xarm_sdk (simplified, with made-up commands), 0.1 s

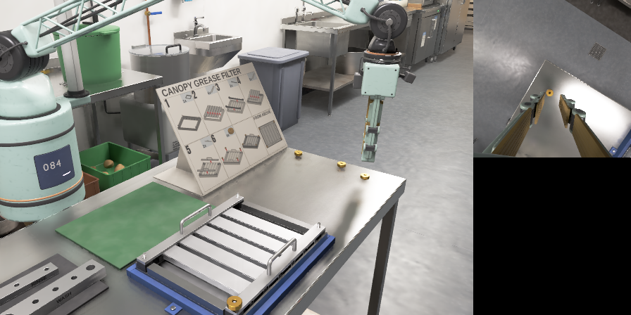R 986 434 964, -1 -1 -100, 39 -92 1, 40. Base. Camera 1357 -640 1422, -56 73 -41, 79 61 0
arm.set_servo_cartesian([986.4, 433.9, 963.9, 179.6, 0.6, 23.0])
arm.set_gripper_position(195)
base.move(0.0, 0.0, 0.0)

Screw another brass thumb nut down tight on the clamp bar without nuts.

arm.set_servo_cartesian([986.6, 440.3, 932.9, 179.7, 0.0, 23.7])
base.move(0.0, 0.1, 0.0)
